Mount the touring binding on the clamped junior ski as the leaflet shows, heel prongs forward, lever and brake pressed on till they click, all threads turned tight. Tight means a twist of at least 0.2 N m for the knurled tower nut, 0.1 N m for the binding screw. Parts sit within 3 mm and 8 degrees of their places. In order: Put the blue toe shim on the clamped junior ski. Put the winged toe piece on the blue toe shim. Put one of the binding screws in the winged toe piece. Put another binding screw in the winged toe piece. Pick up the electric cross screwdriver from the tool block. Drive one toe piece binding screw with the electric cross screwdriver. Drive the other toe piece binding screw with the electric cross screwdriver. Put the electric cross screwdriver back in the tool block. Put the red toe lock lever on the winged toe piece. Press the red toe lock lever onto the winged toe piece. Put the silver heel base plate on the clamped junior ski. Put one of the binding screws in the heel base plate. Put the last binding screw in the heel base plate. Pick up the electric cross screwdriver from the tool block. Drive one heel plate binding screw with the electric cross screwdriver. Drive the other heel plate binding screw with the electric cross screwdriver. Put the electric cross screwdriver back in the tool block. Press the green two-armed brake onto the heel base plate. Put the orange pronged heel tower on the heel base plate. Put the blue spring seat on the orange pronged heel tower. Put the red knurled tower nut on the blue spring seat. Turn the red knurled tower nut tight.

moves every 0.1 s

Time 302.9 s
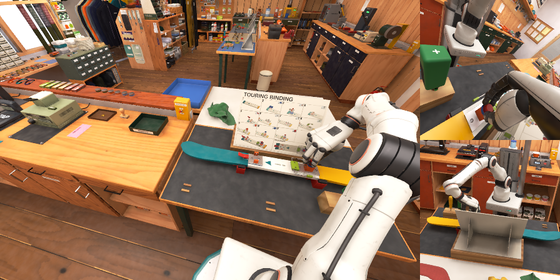C545 R620642357500600498405499470016t515548676i536580677m508591679r486560580l469560573e585561294

Rt519543481
R496499504
Rt503525491i497489496m501483493
R499498504t485486505i501499500m501500500
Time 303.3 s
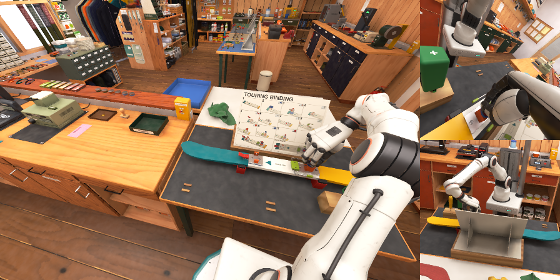C545 R619641357500600498404500471000t538567670i533580677m507586678r486561580l469560572e585560294

R501497502t484480506i501501500m500505501
R501492502t483479506i501501500m499507501
R500486502t484481505i501502500m499507501
R498478497t489490502i501504500m500505501
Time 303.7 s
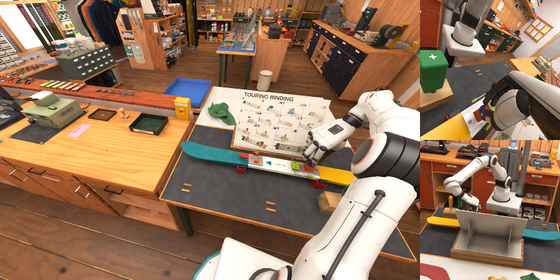C545 R619638357501600500404501471019t523547676i535581677m507592679r486561580l469560572e585559292

R497470488t496491500i500511500m501506500r500498503l501498503
R495466479t500488500i499516500m501510499r500496505l501497504
R493467473t501485501i499519501m501514499r500497509l501497508
R492468471t502484500i499519500m501516499r500499505l500499505
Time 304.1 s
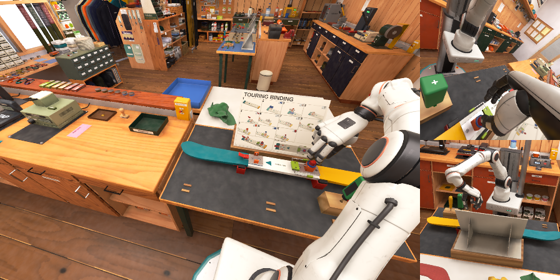C545 R617624349501600501404501471045t520534676i534598678m508603678r486557585l469556577e580552285

R493472474t501484500i500517500m501515499r500500503l500499504
R494477479i500511500m501508500r500500503l500500502
R496485486m500502500l501500502
R498494492m500498500r500500503l501500502
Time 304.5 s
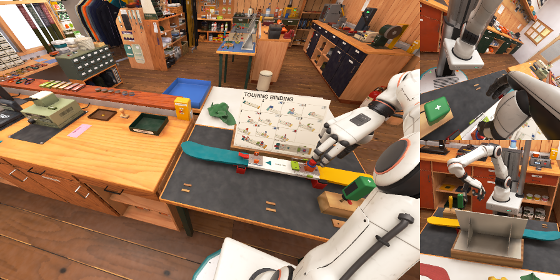C545 R615615341501600501404502471075t521519676i534614678m509617678r486557589l469556581e576546278

Rr500500503l501500503
Rr500500503
Rl500500502
hold
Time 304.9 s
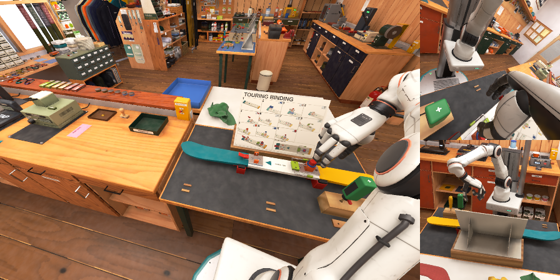C545 R615614340501600500404501471075t521518676i534614678m509615678r486557593l470556584e576546278

hold
hold
hold
hold
